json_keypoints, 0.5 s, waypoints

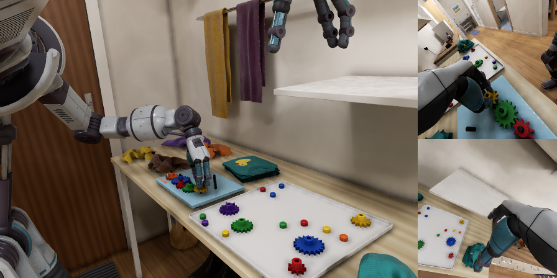R 566 -352 525, 0 0 -100, 100 0 0, 119, tips 21 -14 152, 30 130 154, 6 130 155. L 507 165 65, 0 -3 -100, -4 100 -3, 12, tips 21 -42 153, 33 -75 154, 9 -74 154. Camera 165 -845 518, 35 90 -26, 92 -38 -8
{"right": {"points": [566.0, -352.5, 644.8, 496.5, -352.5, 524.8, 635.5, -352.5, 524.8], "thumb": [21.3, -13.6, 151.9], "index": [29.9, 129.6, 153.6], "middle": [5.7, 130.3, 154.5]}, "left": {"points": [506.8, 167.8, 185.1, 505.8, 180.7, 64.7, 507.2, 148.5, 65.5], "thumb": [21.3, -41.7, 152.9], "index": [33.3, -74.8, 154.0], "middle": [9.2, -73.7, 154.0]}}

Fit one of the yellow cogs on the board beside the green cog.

{"right": {"points": [566.2, -352.5, 644.7, 496.7, -352.4, 524.8, 635.7, -352.4, 524.7], "thumb": [21.2, -13.5, 151.9], "index": [30.0, 129.5, 153.6]}, "left": {"points": [505.6, 167.6, 171.5, 505.9, 174.6, 51.3, 506.8, 154.7, 51.8], "thumb": [21.0, -50.9, 150.5], "index": [32.5, -70.6, 152.6], "middle": [8.9, -69.6, 152.9]}}
